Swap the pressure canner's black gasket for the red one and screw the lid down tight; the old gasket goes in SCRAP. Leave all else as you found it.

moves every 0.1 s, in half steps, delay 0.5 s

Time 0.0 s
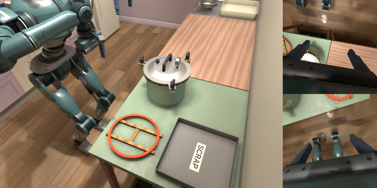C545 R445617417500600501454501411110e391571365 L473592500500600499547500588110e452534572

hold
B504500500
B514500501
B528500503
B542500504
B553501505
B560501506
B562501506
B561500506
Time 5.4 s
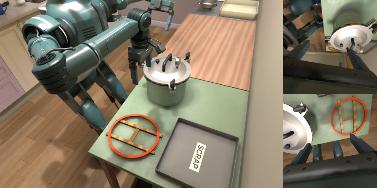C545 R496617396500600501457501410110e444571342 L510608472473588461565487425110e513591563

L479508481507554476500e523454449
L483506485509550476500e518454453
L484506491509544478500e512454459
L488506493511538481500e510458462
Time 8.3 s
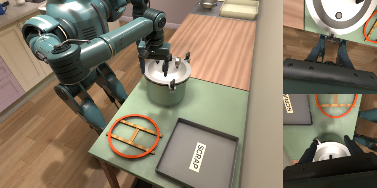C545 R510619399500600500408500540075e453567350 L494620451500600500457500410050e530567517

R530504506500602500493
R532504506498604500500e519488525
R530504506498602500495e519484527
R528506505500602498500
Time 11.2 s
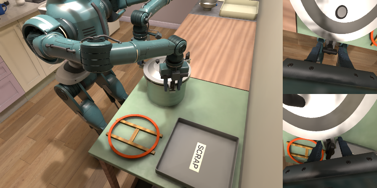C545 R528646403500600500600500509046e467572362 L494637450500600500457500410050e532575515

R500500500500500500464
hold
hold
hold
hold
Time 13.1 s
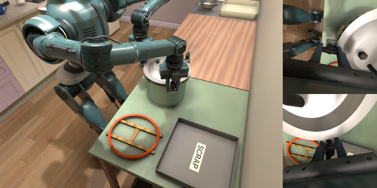C545 R528646403500600500600500509029e467572362 L493637450500600500594500466038e531571515

hold
L502500498
L505500482
L508500466
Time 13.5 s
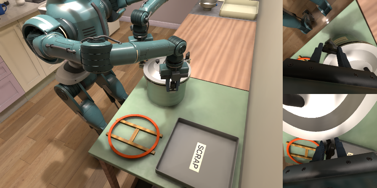C545 R528646403500600500600500509029e467572362 L494637450500600500595500530048e531571514

L498500466
L485500475
L484500497
L491500518e499490514
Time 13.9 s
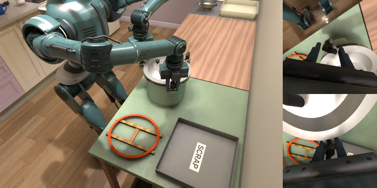C545 R528646403500600500600500509029e467572362 L494637449501600500594499533051e531571513

L490500542
L481500555
L472500547
L469500524
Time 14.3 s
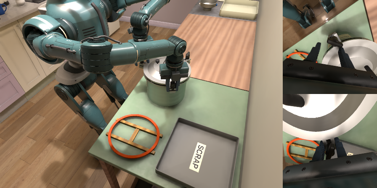C545 R528646403500600500600500509029e467572362 L493637443501600500595499533051e531571507

L464498502
L460498490
L467500478
L482500469
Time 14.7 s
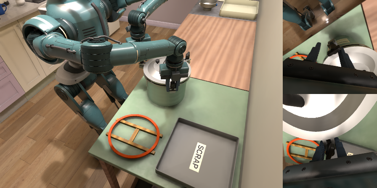C545 R528646403500600500600500509029e467572362 L489637452501600500595499533052e531569514

L502500452
L517500443
L526500453
L531500476
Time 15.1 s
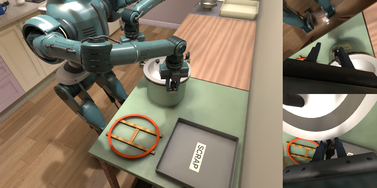C545 R528646403500600500600500509029e467572362 L482637453501600500595499533052e530569507

L538500498
L539500512
L533500522
L518500531
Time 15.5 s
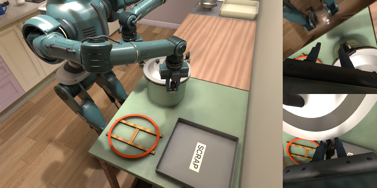C545 R528646403500600500600500509029e467572362 L483637443501600500594499533051e530569500

L500500548e500494544
L483500559e500492548
L474500547e499494528
L469500522
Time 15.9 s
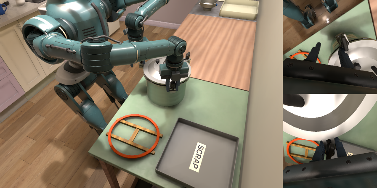C545 R528646403500600500600500509029e467572362 L490637442500600500594500533051e531570506

L462500500
L459500488
L467498478
L482498469
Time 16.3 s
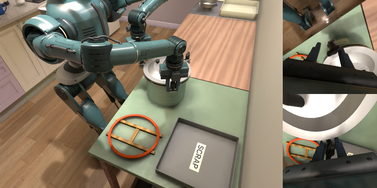C545 R528646403500600500600500509029e467572362 L490637453501600500595499533052e531569514

L500500454
L517500443
L526500453
L531500476
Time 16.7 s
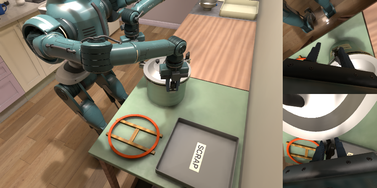C545 R528646403500600500600500509029e467572362 L482637453501600500595499533052e530568507

L538500498
L541500512
L533500522
L518500531
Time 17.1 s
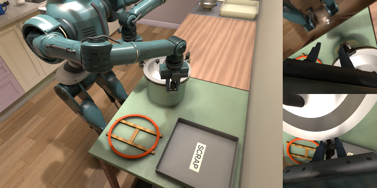C545 R528646403500600500600500509029e467572362 L484637442500600500594499533051e530569500

L498500546e502492546
L483500557
L474500547
L469500524
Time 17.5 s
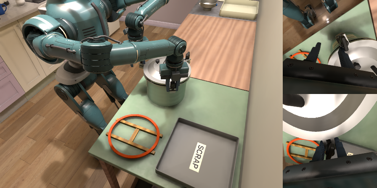C545 R528646403500600500600500509029e467572362 L490636442500600500594500533051e531570506

L464500502
L461500488
L467500478
L480500469
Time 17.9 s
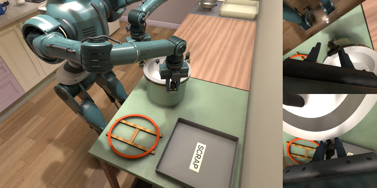C545 R528646403500600500600500509029e467572362 L490637452501600500595499533051e531569514

L500498452
L517498443
L528500453
L531500478
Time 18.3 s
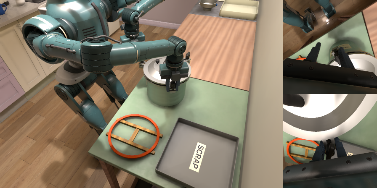C545 R528646403500600500600500509029e467572362 L481637452501600500595499533052e530569507

L536500498
L540500510
L533500522e504496542
L523500525
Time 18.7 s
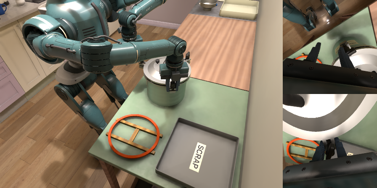C545 R528646403500600500600500509029e467572362 L483636443500600500594499533051e530569500

L521500521
L521500515
L509500520
L497500528
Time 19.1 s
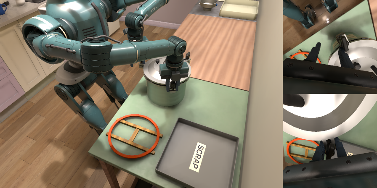C545 R528646403500600500600500509029e467572362 L490636442500600500594500533051e531570506

L493500522
hold
hold
hold
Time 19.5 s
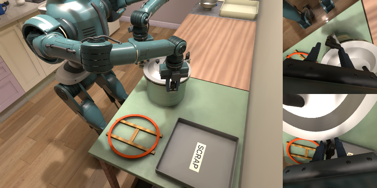C545 R528646403500600500600500509029e467572362 L495636446500600500594500533051e531570512

L500500500500500500477
hold
hold
hold
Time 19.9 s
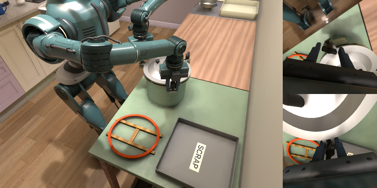C545 R528646403500600500600500509029e467572362 L494636450501600500594499533051e531570515

hold
hold
L502498500500456500500
L502498500500414500500
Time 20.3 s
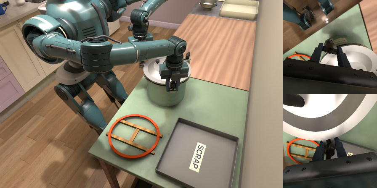C545 R528646403500600500600500508029e467572362 L493636450500600500595500533039e531570514

L502496500500396500500e496484500
L502496500500394500500
L502496500500394500500
L502496500498400498500
L502496500500426498500
L502494500500454500500
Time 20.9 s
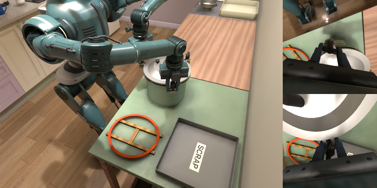C545 R528646403500600500600500508029e467572362 L494636450500600500575500567039e531569514

hold
L500500500498494500500
hold
hold
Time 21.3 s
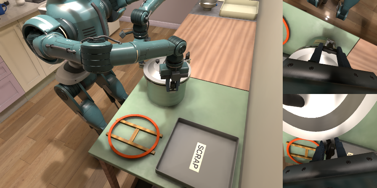C545 R528646403500600500600500508029e467572362 L494636450500600500511500599039e530567514

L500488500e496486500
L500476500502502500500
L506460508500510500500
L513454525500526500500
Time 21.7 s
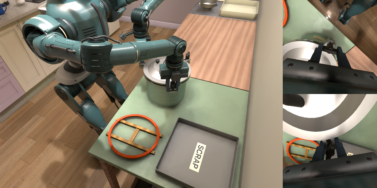C545 R528646403500600500600500508029e467572362 L494636450500600499497501600039e530567515

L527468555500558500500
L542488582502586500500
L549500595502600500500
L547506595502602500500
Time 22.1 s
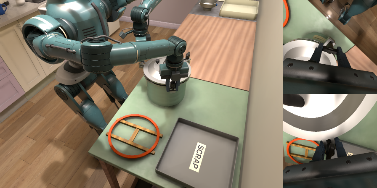C545 R528646403500600500600500508029e467572362 L494632450500600500499500600039e529564516

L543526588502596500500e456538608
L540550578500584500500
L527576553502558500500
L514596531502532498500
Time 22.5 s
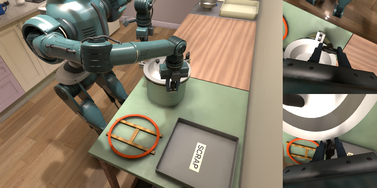C545 R528646403500600500600500508029e467572362 L502627466500600499553500585039e526568537

L505606510502514498500
L502608504
L500608500e511538487
L498606500e513532483
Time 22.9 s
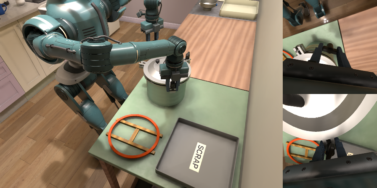C545 R528646403500600500600500508029e467572362 L510634481500600499590500544039e517577557

Re500492502 L500596500
L500582502
L500556502
L500530500
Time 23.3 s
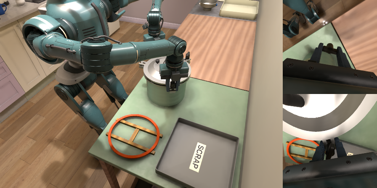C545 R528646403500600500600500508029e467572362 L511657483500600500593500536039e519586555

L500516498
L500514500
hold
L500508502
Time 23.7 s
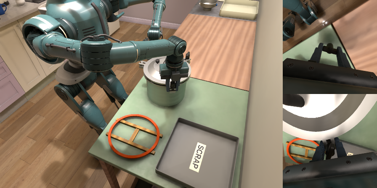C545 R528646403500600500600500508029e467571363 L511676483500600500593500536039e521592551

hold
hold
L500500500500500500500
hold
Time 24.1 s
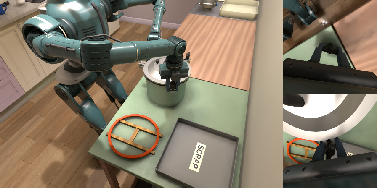C545 R528646403500600500600500508029e467571363 L511679483500600500593500536039e521593551

hold
hold
L500500500500500500512
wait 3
L500496500
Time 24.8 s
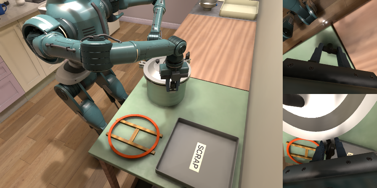C545 R528646403500600500600500508029e467571363 L511679483500600499593500536039e521594551

L500484500
L500464500
L500432500
L500404500
L500392498
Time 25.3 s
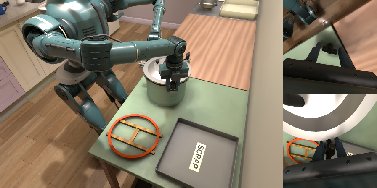C545 R528646403500600500600500508029e467571363 L511679483500600499593500536051e521593551

Re500500500 L498392498e491454514
L500390498
L506390496500508502500
L519396487500532502500
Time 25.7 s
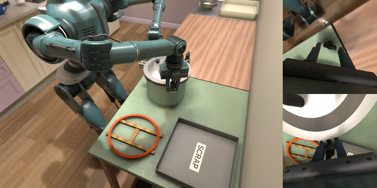C545 R528646403500600500600500508029e467571363 L511668483501600499593500536051e519588555

L535410476500558500500
L550438465502584500500
L560464459502600500500e526482453
L564486455500606502500e526490453
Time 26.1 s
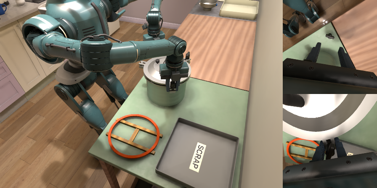C545 R528646403500600500600500508029e467571363 L511645483501600499594499535051e517579558

L566496455500608500500e524494455
L566500457500610500500e525502451
L564500457500608500500e522502453
L564502457498608500500e521504451
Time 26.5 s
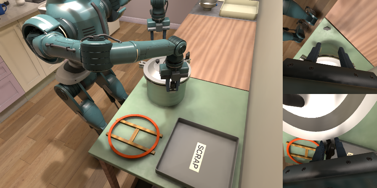C545 R528646403500600500600500508029e467571363 L519628477501600500599499487051e520574551

L564502457498608498500e519504451
L564500457498608498500e517502451
L560500461500600500500
L546500470500576500500
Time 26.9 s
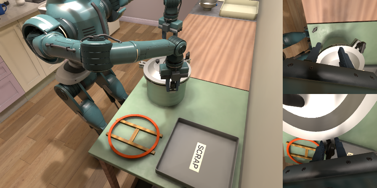C545 R528646403500600500600500508029e467571363 L533627468500600500560500420051e526574541

L529500481500550498500
L513500491500524498500
hold
hold
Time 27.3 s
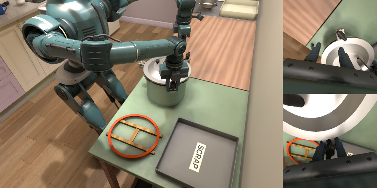C545 R528646403500600500600500508029e467571363 L547627458500600500487500401051e529574530

L502510500498500500500
L504520496
L502534496
L500540498
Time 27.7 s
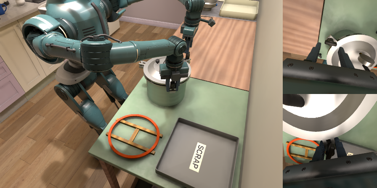C545 R528646403500600500600500508029e467571363 L552627455500600500456500410051e530575527

L500538500
L502528500
L500514500
hold
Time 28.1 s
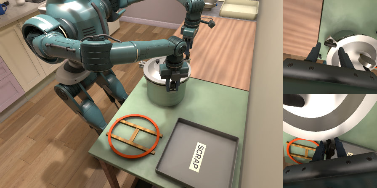C545 R528646403500600500600500508029e467571363 L552630454500600499456500410051e530577526

L500500500
L500500500500500500478
hold
hold
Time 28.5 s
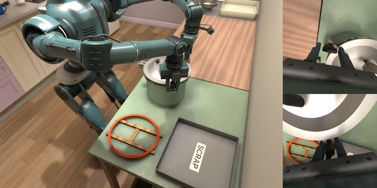C545 R528646403500600500600500508029e467571363 L552637454500600499456500410051e531580526

hold
hold
hold
hold
